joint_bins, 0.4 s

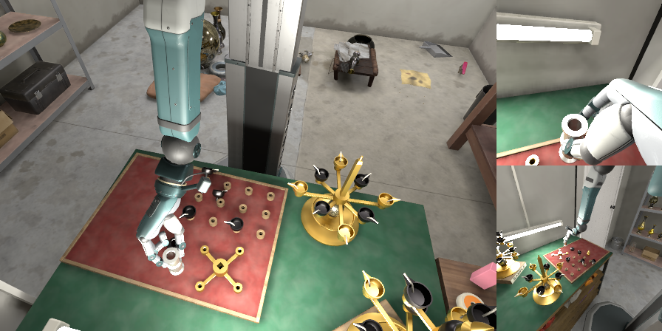R joints 0 97 70 -34 46, 672 40 112, 30 44 -85, 82 -57 0, 10, tips 15 29 124, 15 65 125, 7 44 66. Torso joints 970. Base. Camera 844 251 700, -61 -19 -77, -33 94 3

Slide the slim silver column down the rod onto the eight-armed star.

128 117 141 126 128 0 128 128 128 128 128 128 128 129 126 128 128 128 128
